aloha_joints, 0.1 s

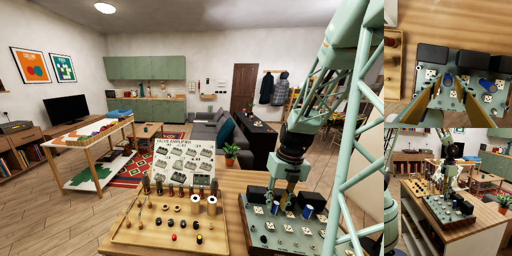R joints 40 14 134 0 32 -15, 406 -316 1011, 0 0 -100, -43 -90 0, 44. Torso joints 75. Base. Head -17 20. Camera 70 183 1545, 90 -27 -34, -29 -96 0
[0.698, 0.242, 2.334, -0.004, 0.561, -0.253, 0.25, 0.075, 0.000, 0.000, 0.000, -0.290, 0.350]

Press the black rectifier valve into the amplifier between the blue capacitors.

[0.694, 0.201, 2.306, -0.004, 0.632, -0.250, 0.25, 0.075, 0.000, 0.000, 0.000, -0.290, 0.350]
